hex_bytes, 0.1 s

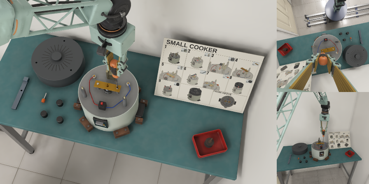R -81 1025 600, -2 100 -1, -84 -1 55, 31. Base. Camera 2141, 0 90 44, 100 0 0

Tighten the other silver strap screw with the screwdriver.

800800800800800800FF5800800800
